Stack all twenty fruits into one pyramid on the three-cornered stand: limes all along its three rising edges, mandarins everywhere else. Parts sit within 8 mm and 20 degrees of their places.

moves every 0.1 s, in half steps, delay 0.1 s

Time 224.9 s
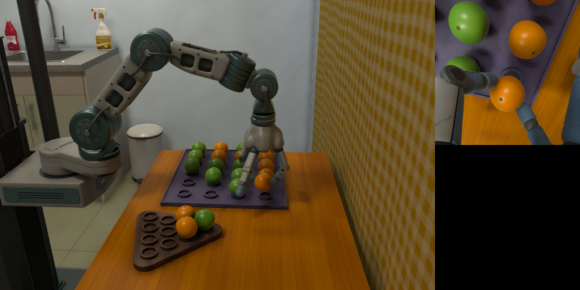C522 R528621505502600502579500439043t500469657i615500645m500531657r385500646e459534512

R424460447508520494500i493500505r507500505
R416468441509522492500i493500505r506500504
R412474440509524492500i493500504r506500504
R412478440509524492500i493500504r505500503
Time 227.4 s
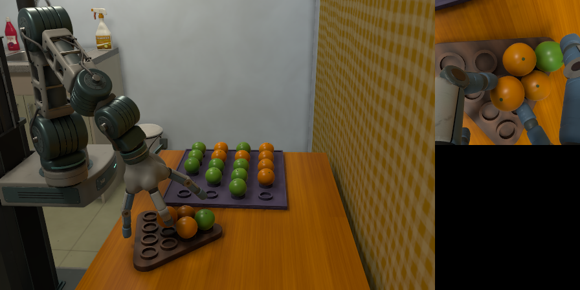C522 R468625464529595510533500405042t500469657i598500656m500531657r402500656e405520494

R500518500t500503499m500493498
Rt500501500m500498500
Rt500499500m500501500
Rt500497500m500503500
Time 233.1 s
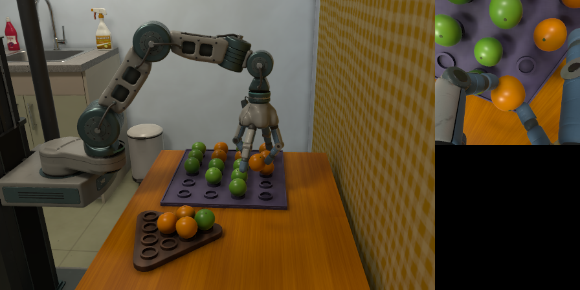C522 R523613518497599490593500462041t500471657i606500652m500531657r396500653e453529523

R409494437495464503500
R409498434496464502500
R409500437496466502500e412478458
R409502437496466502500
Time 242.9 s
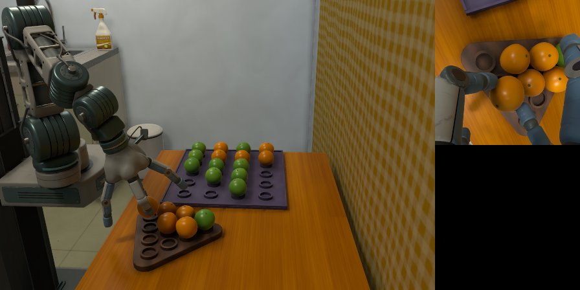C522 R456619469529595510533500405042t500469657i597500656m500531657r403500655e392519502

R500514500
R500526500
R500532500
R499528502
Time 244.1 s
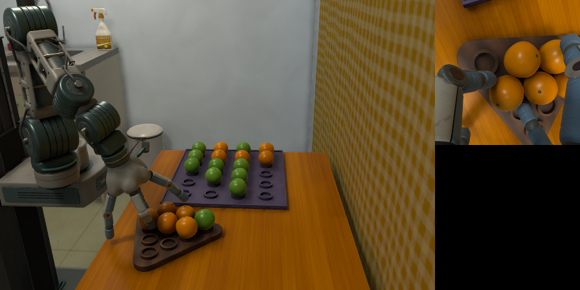C522 R456627469529595510533500405050t500465657i598500656m500535657r402500655e395519498

Ri519500488r484500491
R500498500i516500489r486500490
R500486500i512500491r489500491
R500470503i508500493r491500492
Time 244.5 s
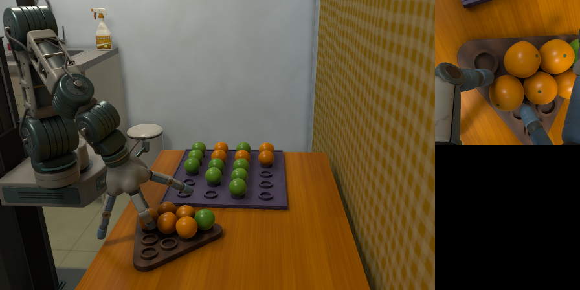C522 R456626469529595510533500405057t500462657i619500642m500538657r382500643e395519498

R507454517499498502500r494500495
R517446536499492504500i502500498
R531454562498486506500
R540468582498482506500
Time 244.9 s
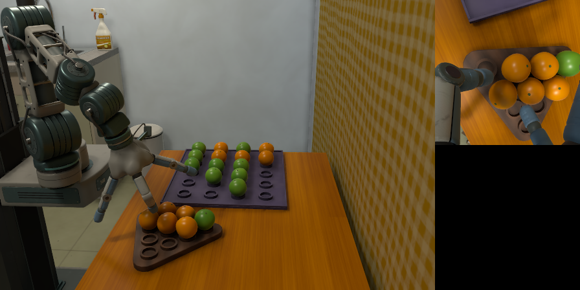C522 R459616476526596510537500407057t500462657i624500638m500538657r376500638e391519505

R547480596496480507500
R545490597498480509500
R545496597498480509500
R545498597496480507500
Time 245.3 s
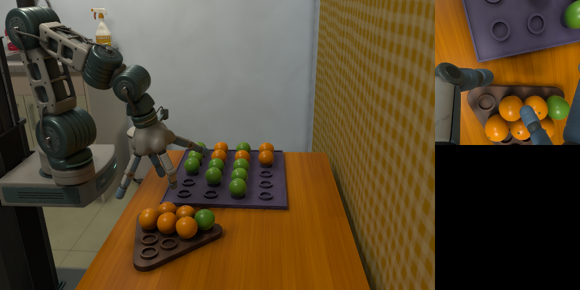C522 R469613496519598511551500414057t500462657i624500638m500538657r376500638e394520509

R548498597495480506500
R548500597495480509500
R545500597495478509500e562496508
R545500597495478506500e563496512
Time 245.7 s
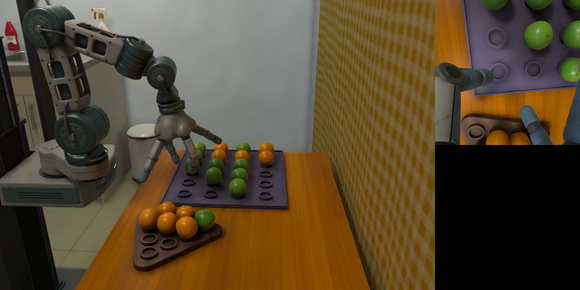C522 R479613517511599509563500422057t500462657i624500638m500538657r376500638e405520511

R545500597495480506500
R547500599495480506500
R547500599493480505500
R545500597493480505500
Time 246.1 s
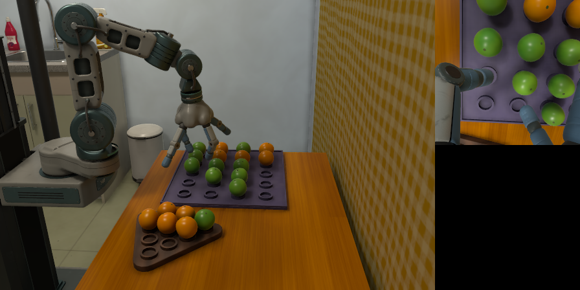C522 R488613538506600506574500433057t500462657i624500638m500538657r376500638e420519518

R545502597493480505500
R545508595493480505500
R539514584495482503500
R532520570496484502500
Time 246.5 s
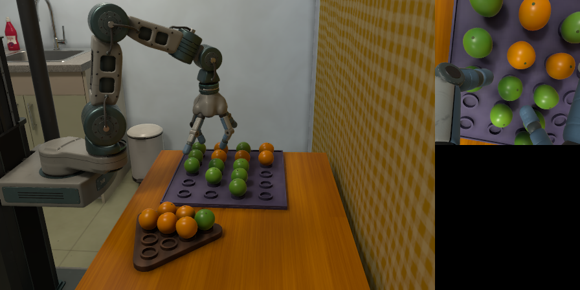C522 R497615558501600501583500444058t500462657i624500638m500538657r376500638e436521531

R522522545497490500500
R512524526500494500500
R505514510500498500500
hold
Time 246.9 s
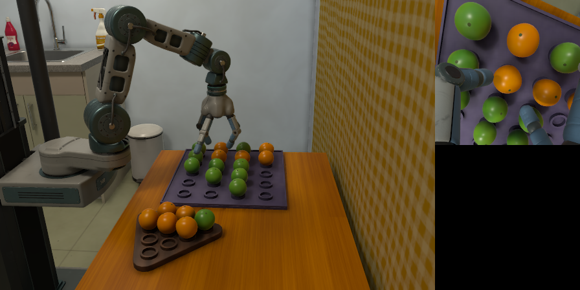C522 R500619564500600500586500448058t500462657i624500638m500538657r376500638e442522537

R500500500
hold
hold
R500518500
R500536500
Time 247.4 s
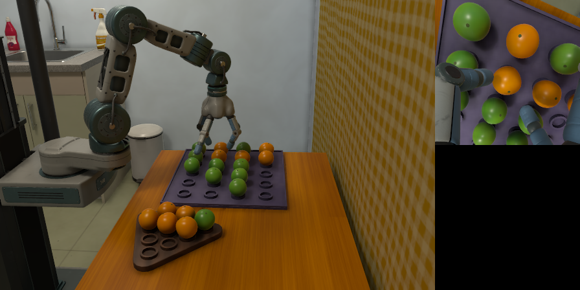C522 R500621565500600500586500448058t500462657i624500638m500538657r376500638e442523537

R500544500
R500538500t500504500m500495500
R500526500
R500514500t500504500m500495500
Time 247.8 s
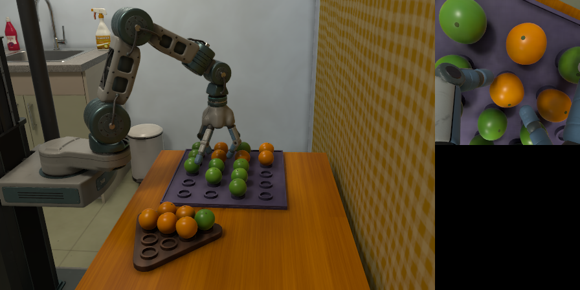C522 R500629565500600500586500448052t500464657i624500638m500536657r376500638e446524539

Rt500504500m500495500
Rt500499500m500495500
Rt500499500m500495500
Rt500501500m500499500
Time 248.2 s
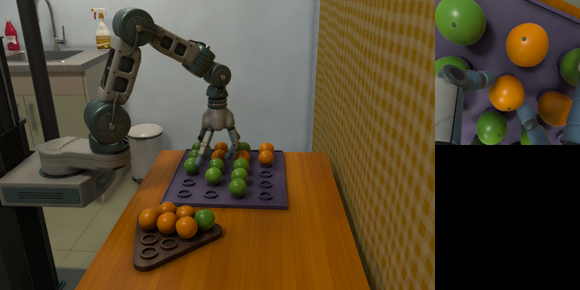C522 R500629565500600500586500448047t500465657i624500638m500531658r376500638e446524539

Rt500505499i499500501m500496498r501500501
R500498500t500508498i495500505m500491496r504500504
R500486500i493500506r507500506
R498468499m500491497r507500506
R494446489501500498500i493500505r507500506
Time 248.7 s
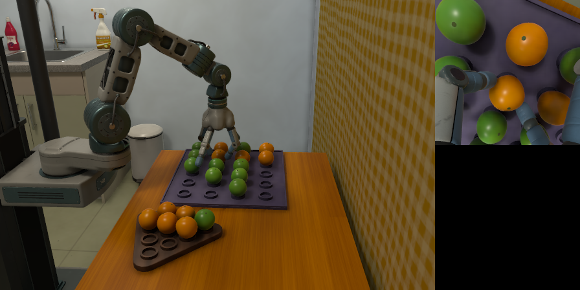C522 R500627565500600500586500448043t500468657i619500643m500530657r380500642e444524538

R489434472i493500505r507500505
R479438445504500498500i493500505r507500505
R469450420507502498500i493500505r506500504
R462468401508502497500i493500505r507500505
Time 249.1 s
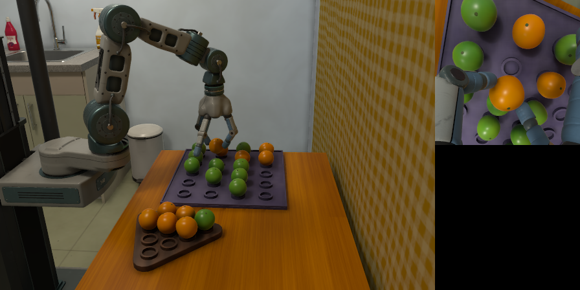C522 R497615556502600502585500448042t500468657i611500648m500529657r388500648e433520528

R460482397507502495500i493500504r507500504e431494433
R460490397505502497500i493500504r505500503
R458494395507502498500r501500500
R461496395508502497500i495500502r502500501
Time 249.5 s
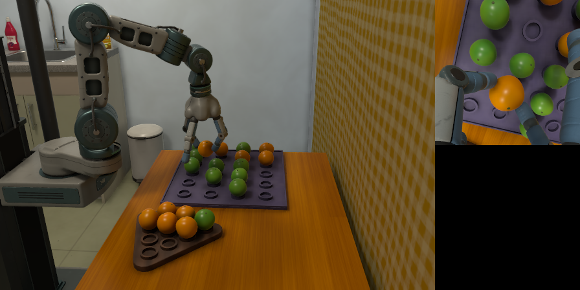C522 R489611535505600507585500447042t500468657i603500653m500529657r395500653e418519515

R461498395507502495500i496500502r503500502
R458498395507502495500
R458498395505502497500i497500501r503500501
R460496394505502497500r500500499
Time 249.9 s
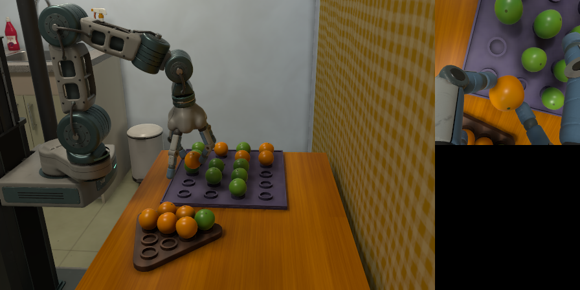C522 R480610513509599513584499446042t500468657i599500655m500529657r398500654e407519509

R460498397507502498500
R460498397507502495500r503500501
R461496395507504495500
R460498394507504495500
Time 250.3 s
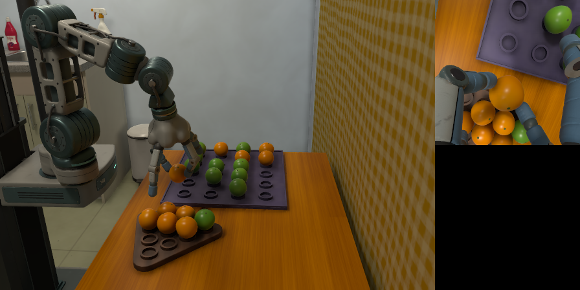C522 R472610490512598518583500445042t500468657i597500656m500529657r399500654e403519503

R460500394505502497500
R458506395505502497500
R460512399507502495500e497508436
R467524413507502495500
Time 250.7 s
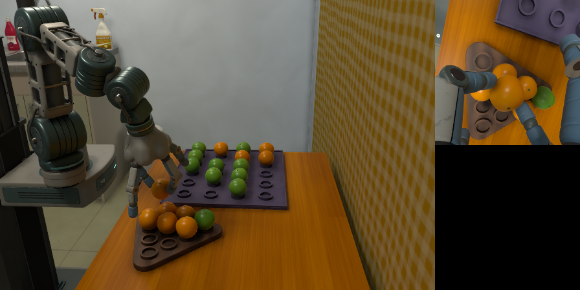C522 R463610468516596523582500443042t500468657i597500656m500529657r401500655e402520491

R474534432
R486538461501502498500
R493532481
R497518495
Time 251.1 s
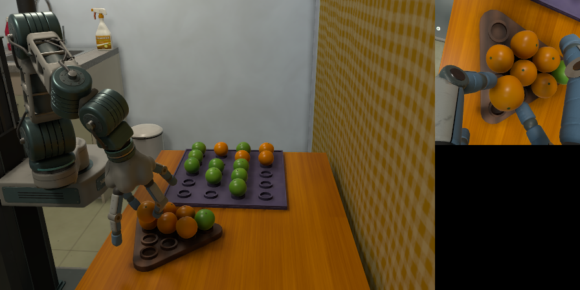C522 R458617456518595526582500442042t500468657i597500656m500529657r401500655e404522483

R500506500
hold
hold
R500514500
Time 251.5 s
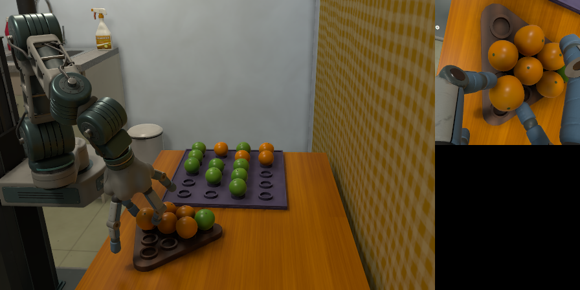C522 R458619455518595525582500442042t500468657i597500656m500529657r401500655e404522483

R502526501
R502532501
R500530500
R500522500
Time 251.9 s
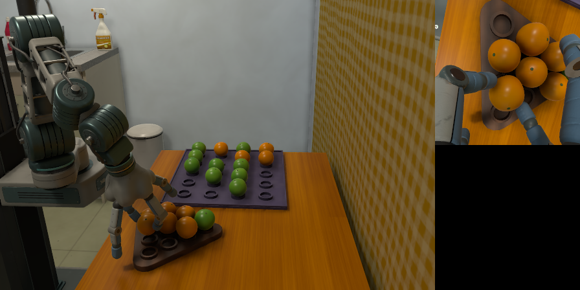C522 R458624456518595525582500442042t500468657i597500656m500529657r401500655e406523480

R500516500t500504498m500494498r501500501
Rt500501500m500498500r501500500
R500502500t500499500m500501500r499500500
Rt500497500m500503500r499500500
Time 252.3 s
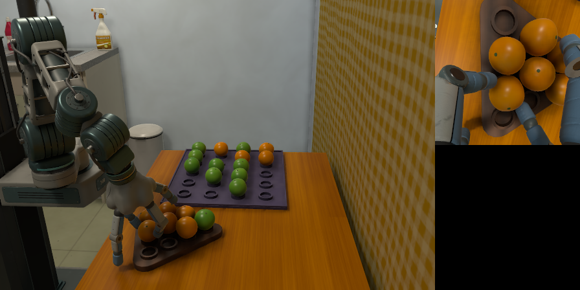C522 R458627456518595525582500442043t500467657i597500656m500530657r402500656e406524480

Rt500495500m500505500
Rt500494500i512500494m500508500r488500493
Rt500497500i518500490m500506500r482500488
Ri516500491r482500488
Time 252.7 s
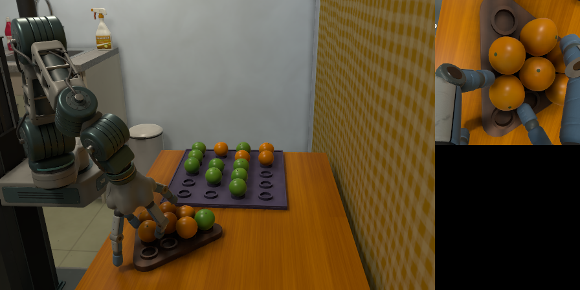C522 R458627456518595525582500442055t500462657i602500654m500536657r396500653e406524480

R500498500i516500489r486500490
R500484500i512500491r491500493
R503468503500498500500i509500492r493500495
R511454515500496500500
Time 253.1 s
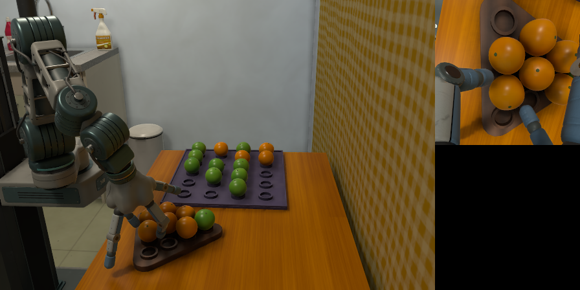C522 R459625455518595525582500442057t500462657i620500642m500538657r379500641e405523481

R525448532499492502500
R545454555497486503500r499500499
R561468574496480502500i501500499
R566482583496478502500
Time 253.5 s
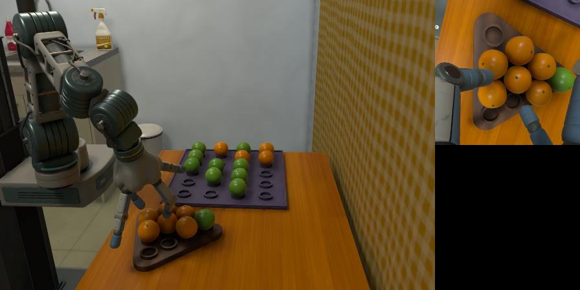C522 R465615464515596525586500449057t500462657i623500639m500538657r376500638e408521489

R566490586496478502500
R569496586496478502500
R569498586496478502500
R569500586496478502500
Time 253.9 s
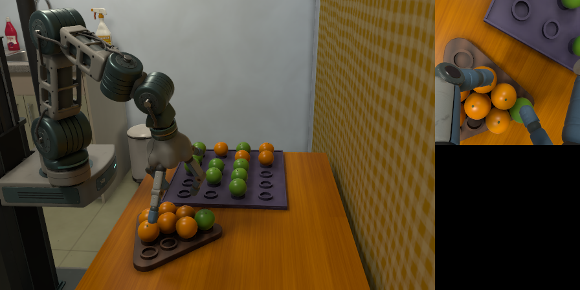C522 R479613482510597523593500463057t500462657i624500638m500538657r376500638e417521495

R569500586496478502500
R569500586494478500500e553508525
R569498586494478500500
R567498584494480500500
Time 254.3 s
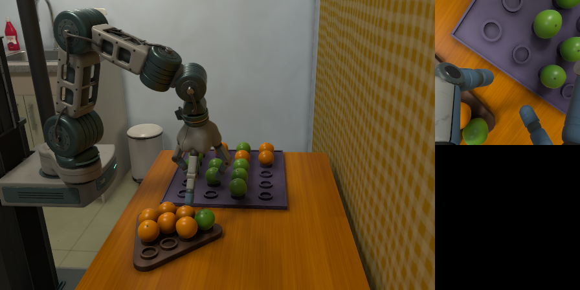C522 R494613500504598521598500479057t500462657i624500638m500538657r376500638e428523501

R567500587494478500500
R567500587496478499500
R569498586496478499500
R569500586496480499500
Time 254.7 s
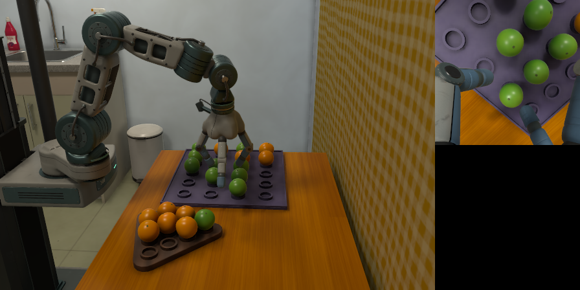C522 R508613519501598517600500495057t500462657i624500638m500538657r376500638e442526510

R569500586493480499500
R569500586494478498500
R567500587496478499500
R567504584496478499500
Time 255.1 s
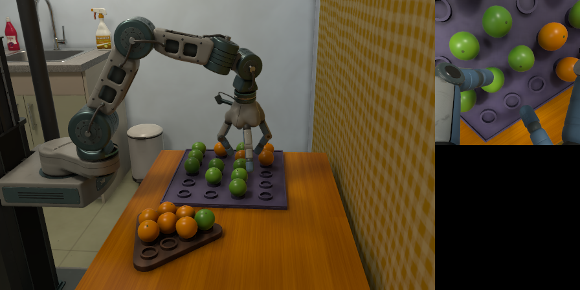C522 R523613537498599513599500511057t500462657i624500638m500538657r376500638e457531521

R566508583494478498500
R558514574494482498500
R547518562497486497500
R533522539497490497500
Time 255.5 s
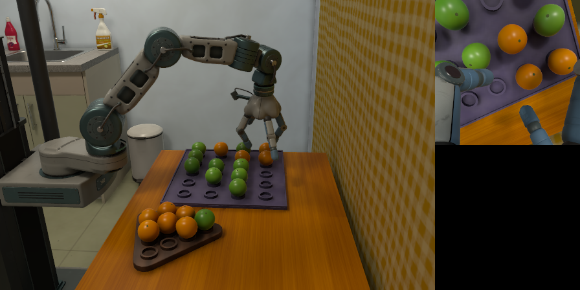C522 R535615553497600509597501525057t500462657i624500638m500538657r376500638e470540533

R519524521498494499500
R508516509
hold
hold
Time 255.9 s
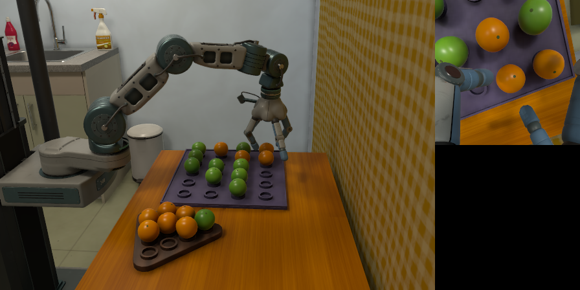C522 R539619558497600508596501529057t500462657i624500638m500538657r376500638e472543535

hold
hold
R500518500
R500536500
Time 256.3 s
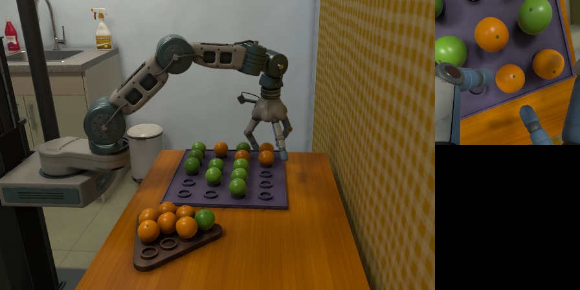C522 R539620558497600508596500529057t500462657i624500638m500538657r376500638e473543535

R502544501
R502538501t500504500m500496500
R500526500
R500514500m500496500
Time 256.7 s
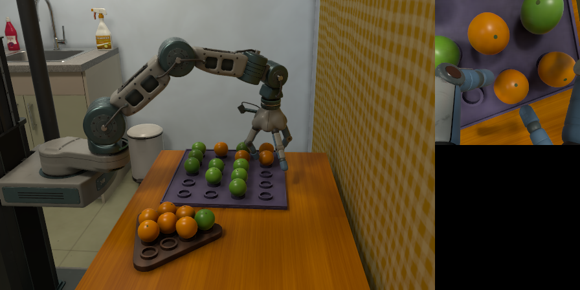C522 R539629558497600508596500529052t500465657i624500638m500536657r376500638e474545536

R500504500t500504500m500496500
Rt500504500m500496500
R500500500m500496500
Rt500499500m500496500
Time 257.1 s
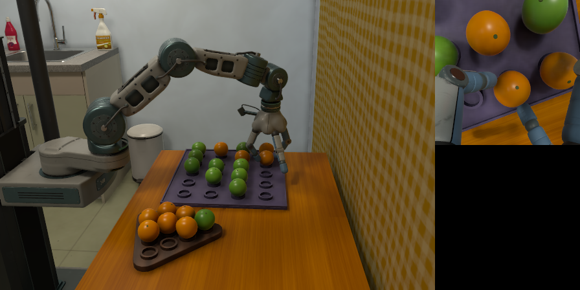C522 R539629558497600508596500529044t500468657i624500638m500532657r376500638e474545535

Rm500496500
Rt500501500m500499500
Rt500505499i499500501m500495498r501500501
R500498500t500507498i494500505m500492496r506500505
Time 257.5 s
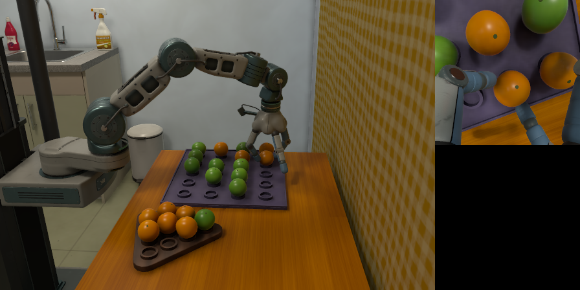C522 R539629558497600508596500529043t500468657i624500638m500530657r376500638e474545536

R500484500i493500506r507500506e495500493
R498466499t500506498i493500506m500491497r507500506
R492446488i493500505r507500505
R485436474i493500505m500492498r507500505
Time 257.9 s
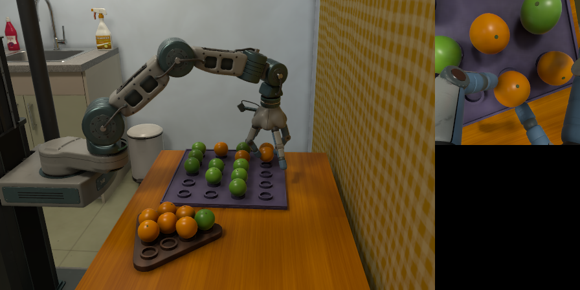C522 R539623557497600508596500529040t500470657i616500645m500529657r384500645e472543534

R469438450503502500500i493500505r507500505
R455450424504504501500i493500505m500492497r507500505
R444466409504504501500i493500505r507500505
R441482406506504502500i493500504r507500504
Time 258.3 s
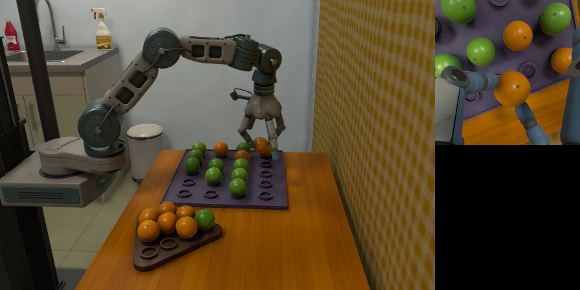C522 R530612543498599510596499527039t500470657i608500651m500529657r392500651e462535524

R439492405506504502500
R441496404503504503500
R441498404503504503500i497500501r503500502
R442498405505504504500i496500502r504500502
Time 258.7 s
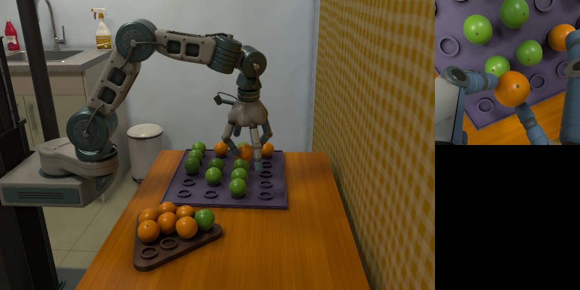C522 R517611523498599514597499524039t500470657i603500653m500528657r397500653e450529512

R441498404506506502500
R442496405i496500502r501500500
R439496405503504503500r501500500e452494448
R439498405503504503500r502500501
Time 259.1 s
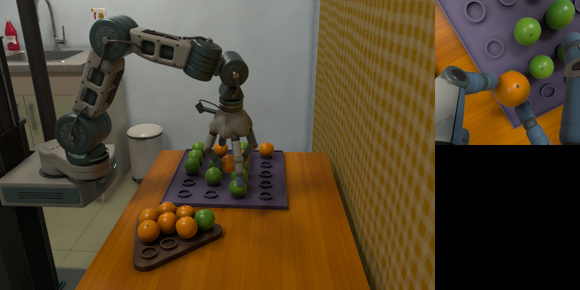C522 R505610503497599517598499521039t500470657i599500655m500528657r400500655e440526501

R441498404504504501500
R442496405504504501500
R442498405504506501500
R442498405504506501500
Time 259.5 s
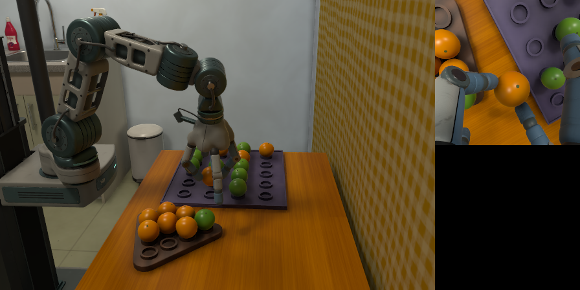C522 R493610482497598520598499517039t500470657i598500656m500528657r402500656e431526491

R441498406503504503500
R442500405503504503500
R442506405504504501500
R444512406504504501500
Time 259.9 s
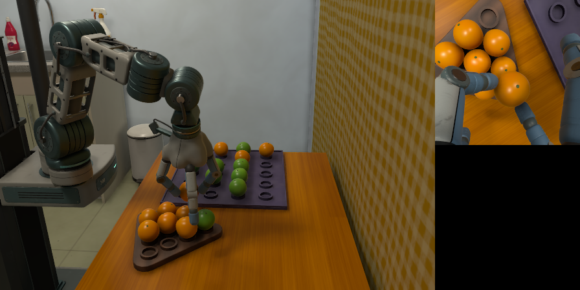C522 R480610462497597523599499514039t500470657i598500656m500528657r402500656e425527482

R450524420504504501500
R460534439
R477536462500502500500
R490532484
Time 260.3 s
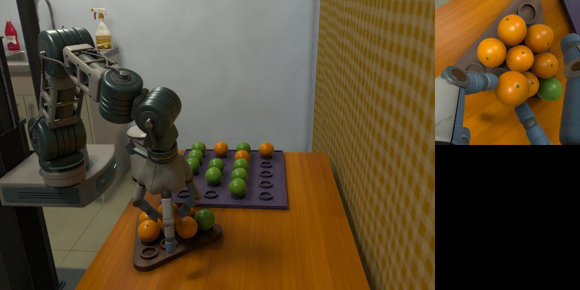C522 R471616449497597526599499512039t500470657i598500656m500528657r402500656e422530474

R498520496
hold
hold
hold
